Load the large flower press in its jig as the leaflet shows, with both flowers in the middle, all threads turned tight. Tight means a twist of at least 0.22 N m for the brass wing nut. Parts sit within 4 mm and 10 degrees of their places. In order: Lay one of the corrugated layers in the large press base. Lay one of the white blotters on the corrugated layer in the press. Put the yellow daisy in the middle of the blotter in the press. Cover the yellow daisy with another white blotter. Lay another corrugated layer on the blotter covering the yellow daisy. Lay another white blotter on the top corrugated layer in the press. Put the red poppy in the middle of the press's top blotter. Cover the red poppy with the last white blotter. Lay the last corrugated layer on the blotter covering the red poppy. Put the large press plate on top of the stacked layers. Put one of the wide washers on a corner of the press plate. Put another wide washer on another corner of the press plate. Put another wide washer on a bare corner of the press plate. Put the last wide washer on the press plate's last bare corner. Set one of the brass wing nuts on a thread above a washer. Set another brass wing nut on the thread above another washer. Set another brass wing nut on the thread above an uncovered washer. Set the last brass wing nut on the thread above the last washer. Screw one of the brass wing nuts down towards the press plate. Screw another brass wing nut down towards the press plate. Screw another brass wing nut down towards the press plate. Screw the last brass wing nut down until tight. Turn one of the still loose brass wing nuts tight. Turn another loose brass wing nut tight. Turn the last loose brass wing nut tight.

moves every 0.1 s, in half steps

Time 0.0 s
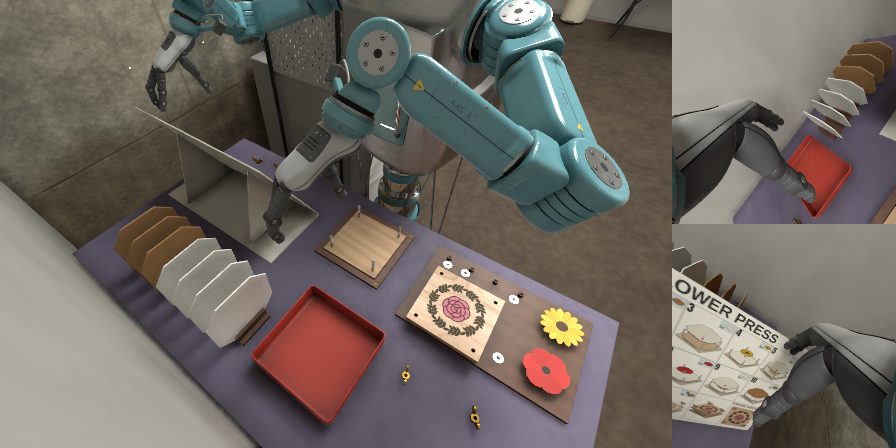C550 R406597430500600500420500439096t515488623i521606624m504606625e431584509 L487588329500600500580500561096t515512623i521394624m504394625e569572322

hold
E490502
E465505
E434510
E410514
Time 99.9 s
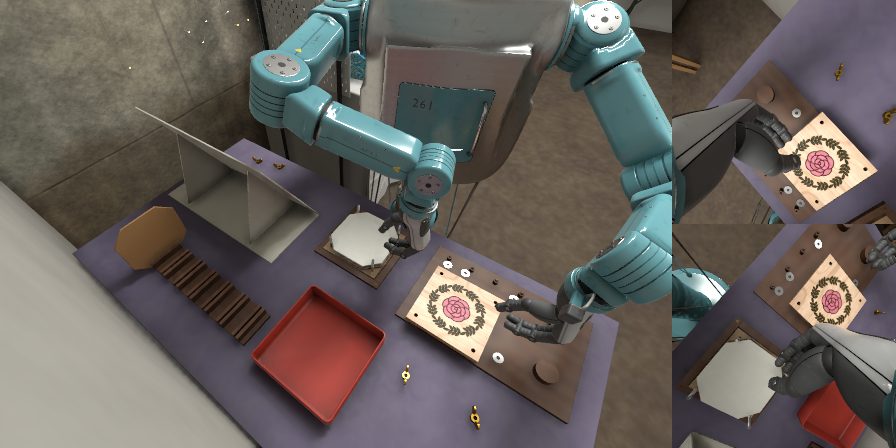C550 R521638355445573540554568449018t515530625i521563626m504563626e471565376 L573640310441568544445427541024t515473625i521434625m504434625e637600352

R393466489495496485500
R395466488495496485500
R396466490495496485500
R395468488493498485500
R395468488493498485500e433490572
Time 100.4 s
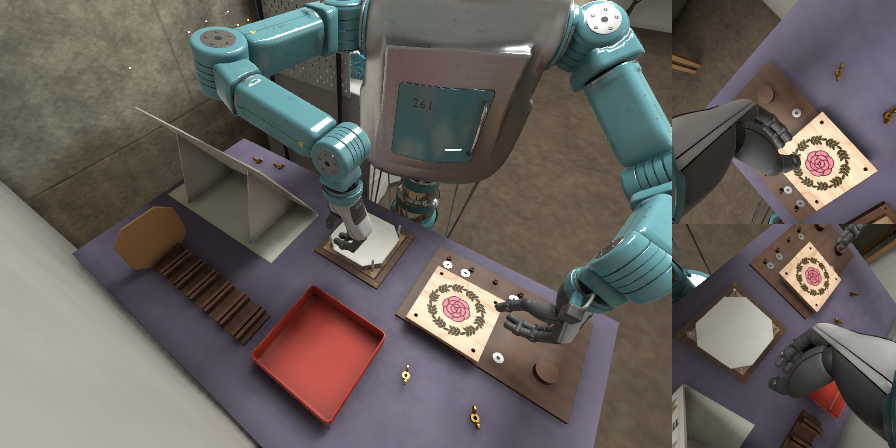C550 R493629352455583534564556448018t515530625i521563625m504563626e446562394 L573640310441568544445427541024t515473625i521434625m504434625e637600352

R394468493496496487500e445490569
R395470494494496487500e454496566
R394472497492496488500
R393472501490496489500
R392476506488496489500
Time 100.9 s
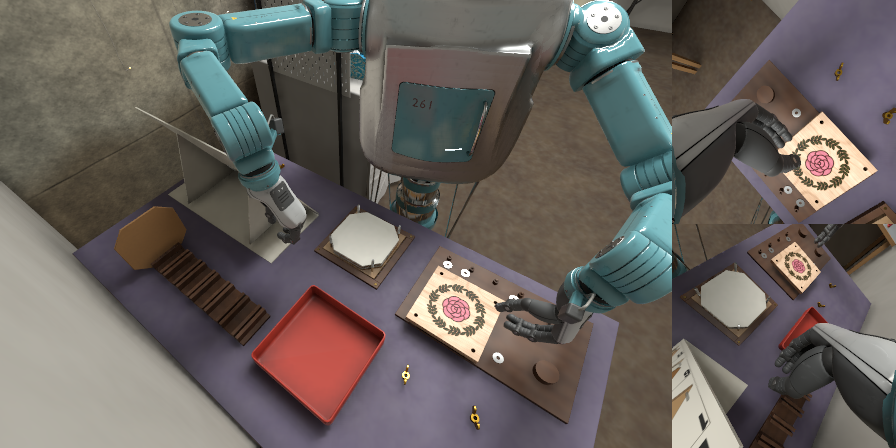C550 R468622351464589527572545447018t515530625i521563625m504563626e433561413 L573640310441568544445427541024t515473625i521434625m504434625e637600352

R393478508484496490500
R393480514482496491500
R392482518480496492500
R394484522479496494500
R395488526479498494500
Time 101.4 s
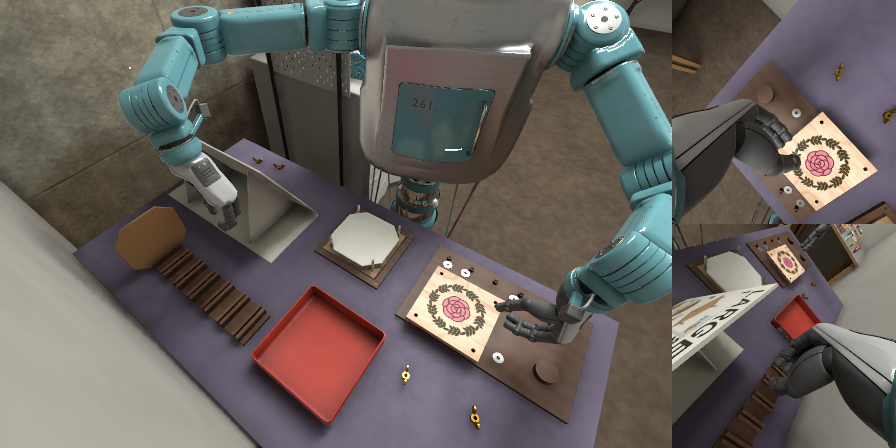C550 R436616354473596509578527443018t515530625i521563625m504563626e427564432 L573640310441568544445427541024t515473625i521434625m504434625e637600352

R396490528477498495500
R395492532475498495500
R395492534474498498500
R395492534474498498500
R399498533473498496500
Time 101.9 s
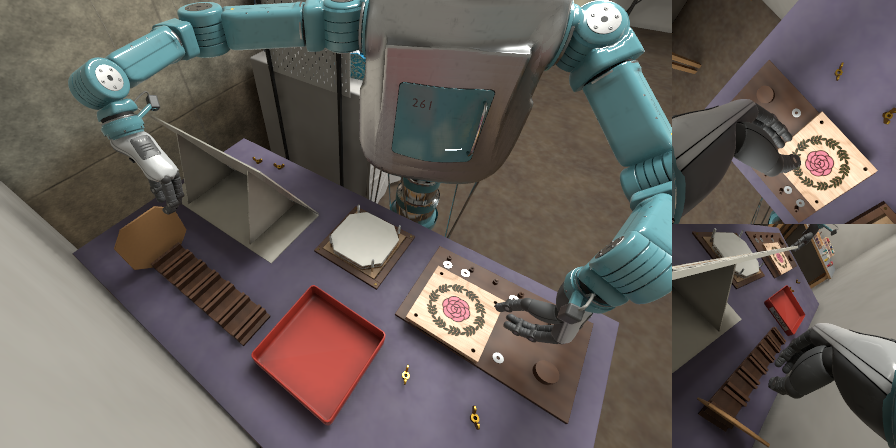C550 R411614361477597489579512440018t515530625i521563625m504563626e426566445 L573640310441568544445427541024t515473625i521434625m504434625e637600352

R402510530476498497500
R422524519483498499500
R456540506491498499500e503504482
R482538497496500501500
hold
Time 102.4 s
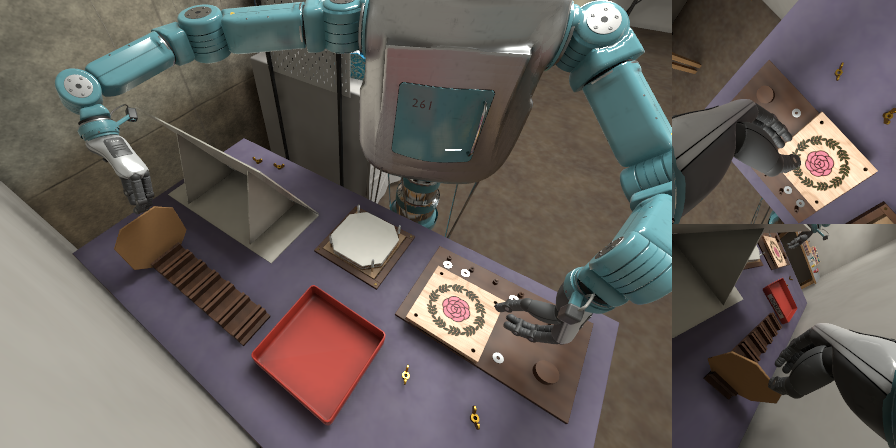C550 R391620365480594472580500440018t515530625i521563625m504563626e426567443 L573640310442568544445427541024t515473625i521434625m504434625e637600352

R500504500
hold
hold
hold
R496518495
R491536490499500498500
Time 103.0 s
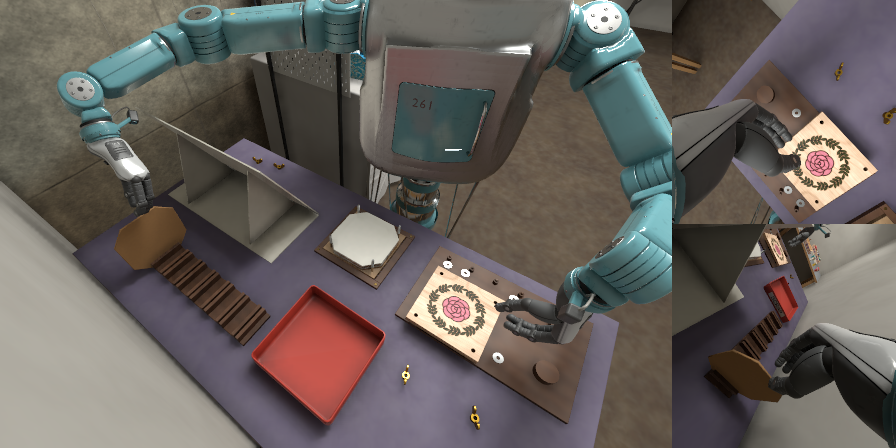C550 R391622365479594473580500440018t515530625i521563625m504563626e426568442 L573640310441568544445427541024t515473625i521434625m504434625e637600352

R490542489
R492536490
R496520495
R497506499
hold
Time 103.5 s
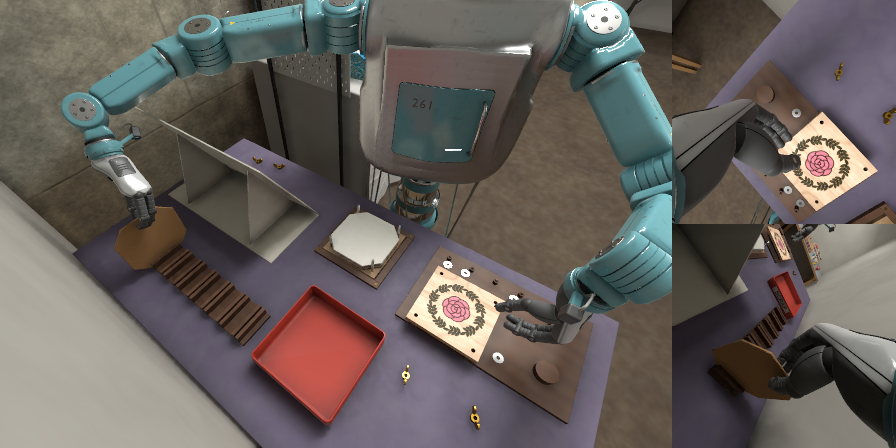C550 R389629363480594472580499440018t515530625i521563625m504563626e426571437 L573640310442568544445427541024t515473625i521434625m504434625e637600352

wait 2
Rt500506500i500495500m500494500
hold
Rt500506500i500494500m500494500
Rt500506500i500494500m500494500
Rt500505500i500494500m500494500
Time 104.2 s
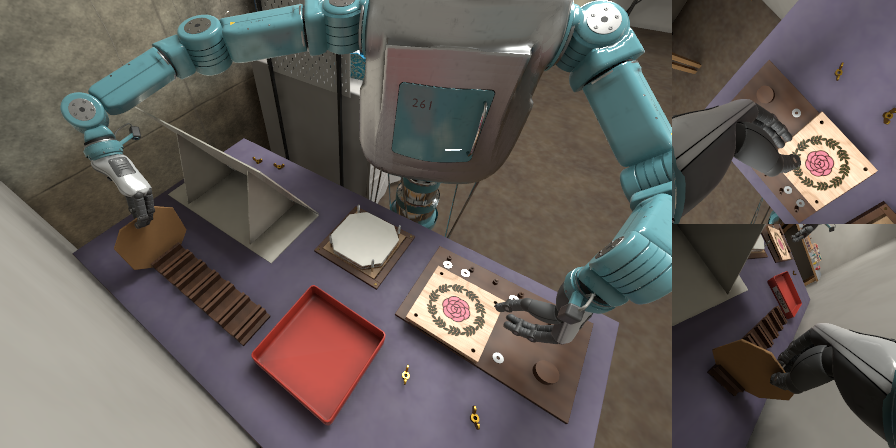C550 R389629363480594472580500440004t515537625i521556626m504556626e426571437 L573640310442568544445427541024t515473625i521434625m504434625e637600352

Rt500506500i500494500m500494500
Rt500504499i500498499m500498499
Rt501508497i499496498m501498498
Rt501510496i499495497
Ri500497498
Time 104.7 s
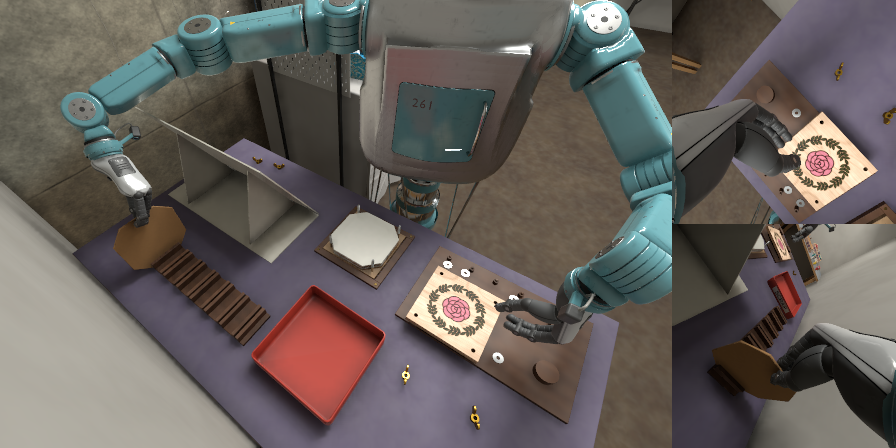C550 R389629363480594472580500440000t515537625i521552626m504553625e426571437 L573640310442568544445427541024t515473625i521434625m504434625e637600352

Rt501510497i500498498
R503486497i500498498
R509462495501498504500
R529446484504494511500
R560444466507488521500
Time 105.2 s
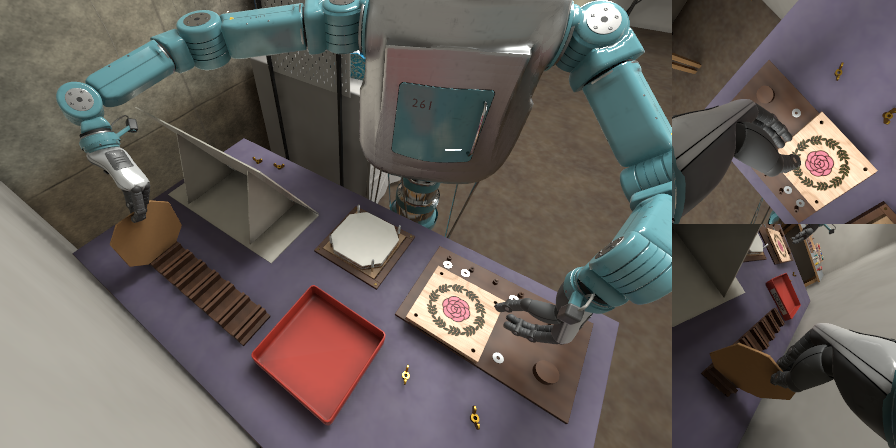C550 R392622362477594473581503442000t514537625i521551626m505554626e426568439 L573640310442568544445427541024t515473625i521434625m504434625e637600352

R583448452507484529500t502510497i500499498
R590450447509484533500
R592452447509484533500e501478477
R594454448510484530500e504474461
R596456454510484530500i499494498e507472456
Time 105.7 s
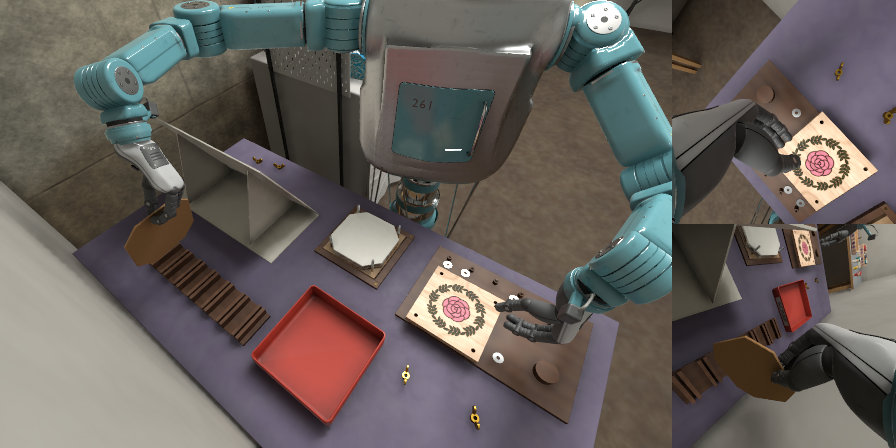C550 R415609348454586476584532455000t515539625i521555625m505554626e426562437 L573640310442568544445427541024t515473625i521434625m504434625e637600352

R600462459510486530500
R603468468511490526500
R609474479510494524500
R613482490509496520500
R614492501509500516500e522472440
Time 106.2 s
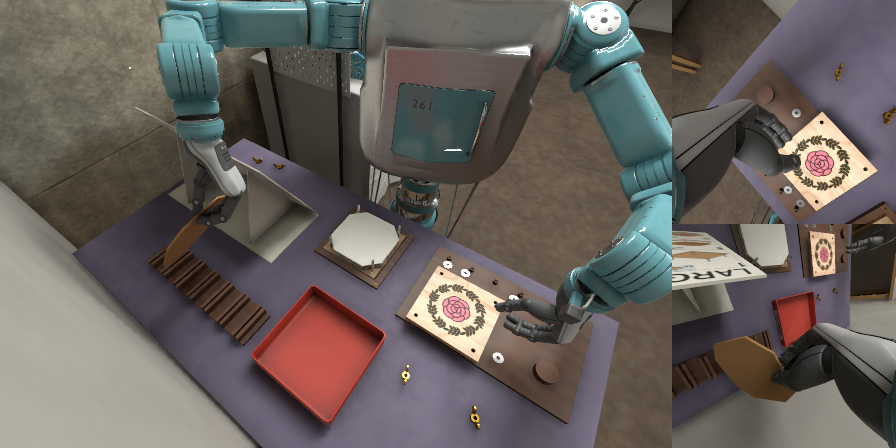C550 R439601341438575478577554466000t515539625i521555626m505554626e430556422 L573640310442568544445427541024t515473625i521434625m504434625e637600352

R613500509510506511500e527472443
R610510521509510510500
R608516528508510506500
R605520533508512504500
R606520535507514502500
